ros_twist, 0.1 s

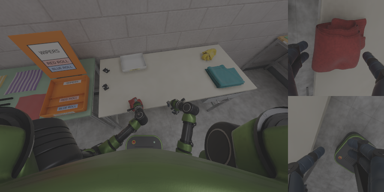R 381 -231 882, 14 2 -99, -75 -65 -12, 43, tips 0 -30 145, 12 29 147, -12 29 147. L 419 63 842, 42 13 -90, 86 25 44, 105, tips 0 61 146, 12 -60 147, -12 -61 147. Base. Head 0 62. Camera 95 0 1645, 47 0 -88, 0 -100 0

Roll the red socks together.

right_twist: {linear: {x: 0.000, y: 0.000, z: 0.000}, angular: {x: 0.00, y: 0.00, z: 0.00}}
right_gripper: {position: 0.042}
right_thumb: {thumb_x: 0.000, thumb_y: 0.000, thumb_z: 0.000}
right_index: {index_x: 0.000, index_y: 0.000, index_z: 0.000}
right_middle: {middle_x: 0.000, middle_y: 0.000, middle_z: 0.000}
left_twist: {linear: {x: 0.030, y: 0.009, z: -0.030}, angular: {x: -0.13, y: 0.40, z: 0.09}}
left_gripper: {position: 0.105}
left_thumb: {thumb_x: 0.000, thumb_y: 0.000, thumb_z: 0.000}
left_index: {index_x: 0.000, index_y: 0.000, index_z: 0.000}
left_middle: {middle_x: 0.000, middle_y: 0.000, middle_z: 0.000}
cmd_vel: {linear: {x: 0.000, y: 0.000}, angular: {z: 0.00}}
head: {pan: 0.00, tilt: 0.00}
